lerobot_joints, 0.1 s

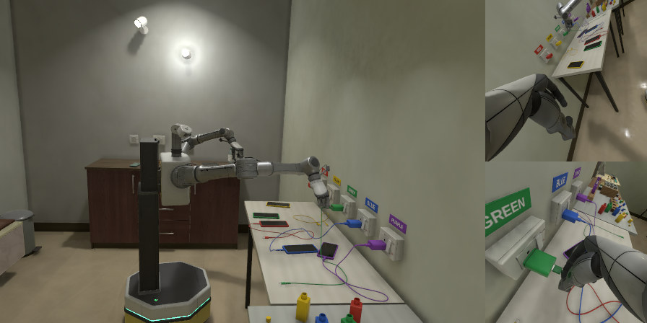R joints 93 69 -94 66 77 -85 124, 758 -593 151, 32 10 -94, -19 -97 -17, 0, tips 19 45 123, 19 60 123, 7 49 67, -12 47 60. L joints 51 95 -25 112 124 -70 -24, 540 371 204, 4 -7 -100, -50 86 -8, 12, tips 16 -31 123, 18 -70 124, 7 -47 80, -11 -43 71. Torso joints 516. Base. Camera -108 -2015 690, 27 94 -19, 96 -27 4
{"right_j1.pos": 92.9, "right_j2.pos": 69.2, "right_j3.pos": -93.6, "right_j4.pos": 66.3, "right_j5.pos": 77.2, "right_j6.pos": -84.7, "right_j7.pos": 124.2, "right_grip.pos": 0, "right_thumb_x.pos": 18.7, "right_thumb_y.pos": 45.3, "right_thumb_z.pos": 122.8, "right_index_x.pos": 19.3, "right_index_y.pos": 59.8, "right_index_z.pos": 123.5, "right_middle_x.pos": 6.6, "right_middle_y.pos": 48.7, "right_middle_z.pos": 67.3, "right_ring_x.pos": -11.6, "right_ring_y.pos": 47.0, "right_ring_z.pos": 60.4, "left_j1.pos": 50.9, "left_j2.pos": 94.6, "left_j3.pos": -24.6, "left_j4.pos": 112.1, "left_j5.pos": 124.4, "left_j6.pos": -69.5, "left_j7.pos": -23.7, "left_grip.pos": 11, "left_thumb_x.pos": 16.4, "left_thumb_y.pos": -30.9, "left_thumb_z.pos": 122.5, "left_index_x.pos": 18.1, "left_index_y.pos": -70.5, "left_index_z.pos": 123.8, "left_middle_x.pos": 6.5, "left_middle_y.pos": -47.0, "left_middle_z.pos": 79.8, "left_ring_x.pos": -10.7, "left_ring_y.pos": -43.4, "left_ring_z.pos": 71.1, "t1.pos": 516.0, "forward.pos": 0.0, "left.pos": 0.0, "turn_left.pos": 0.0}

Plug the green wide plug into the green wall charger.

{"right_j1.pos": 92.6, "right_j2.pos": 67.7, "right_j3.pos": -93.5, "right_j4.pos": 63.5, "right_j5.pos": 77.2, "right_j6.pos": -84.2, "right_j7.pos": 123.0, "right_grip.pos": 0, "right_thumb_x.pos": 20.7, "right_thumb_y.pos": 77.3, "right_thumb_z.pos": 102.8, "right_index_x.pos": 27.3, "right_index_y.pos": 27.8, "right_index_z.pos": 95.5, "right_middle_x.pos": 6.6, "right_middle_y.pos": 48.8, "right_middle_z.pos": 67.2, "right_ring_x.pos": -11.1, "right_ring_y.pos": 46.5, "right_ring_z.pos": 60.8, "left_j1.pos": 51.0, "left_j2.pos": 94.3, "left_j3.pos": -24.7, "left_j4.pos": 112.0, "left_j5.pos": 124.2, "left_j6.pos": -69.6, "left_j7.pos": -23.6, "left_grip.pos": 11, "left_thumb_x.pos": 16.4, "left_thumb_y.pos": -30.9, "left_thumb_z.pos": 122.5, "left_index_x.pos": 18.0, "left_index_y.pos": -69.8, "left_index_z.pos": 123.9, "left_middle_x.pos": 6.3, "left_middle_y.pos": -46.8, "left_middle_z.pos": 79.8, "left_ring_x.pos": -10.7, "left_ring_y.pos": -43.4, "left_ring_z.pos": 71.2, "t1.pos": 516.0, "forward.pos": 0.1, "left.pos": 0.0, "turn_left.pos": 0.0}
